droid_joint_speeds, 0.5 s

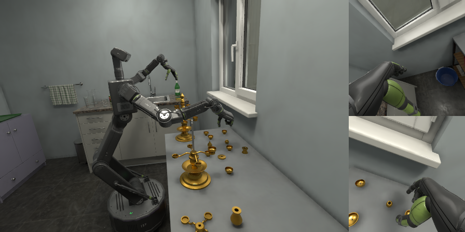R joints 43 47 -15 64 54 -65 19, 614 -471 165, 12 32 -94, 93 -38 -1, 41, tips 15 8 125, 15 85 125, 7 43 74, -10 40 66, -21 39 60. L joints 103 47 -66 90 78 -99 41, 528 254 449, -9 -3 -100, -100 -3 10, 96, tips 15 12 123, 21 -106 124, 4 -106 125, -13 -107 122, -28 -104 102. Torso joints 453. Base. Camera -71 -1361 572, 33 90 -28, 93 -37 -8

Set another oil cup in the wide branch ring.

[-0.20, -0.05, 0.07, -0.34, -0.11, 0.40, 0.04, 0.57, 0.000, 0.000, 0.000, 0.000, 0.000, 0.000, 0.000, 0.000, 0.000, 0.000, 0.000, 0.000, 0.000, 0.000, 0.000, 0.00, 0.00, 0.00, 0.00, 0.00, 0.00, 0.00, 0.00, 0.000, 0.000, 0.000, 0.000, 0.000, 0.000, 0.000, 0.000, 0.000, 0.000, 0.000, 0.000, 0.000, 0.000, 0.000, 0.000, 0.000, 0.000, 0.000]
